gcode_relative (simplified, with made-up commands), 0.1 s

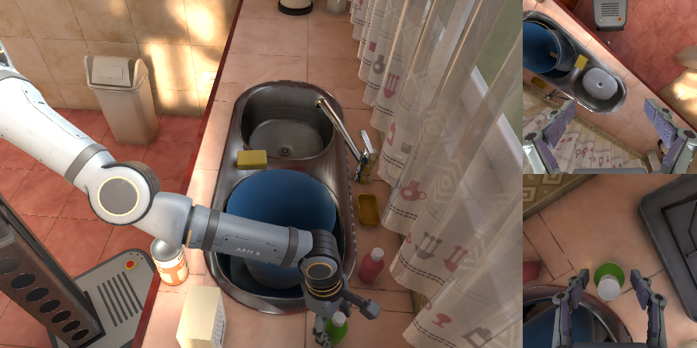R 426 -731 954, 9 -29 -95, -96 -28 -1, 70. L 609 -19 1423, 0 0 -100, 0 100 0, 106. Camera 146 -854 1708, 40 54 -74, 80 -60 0

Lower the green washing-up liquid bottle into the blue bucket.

G4 P0
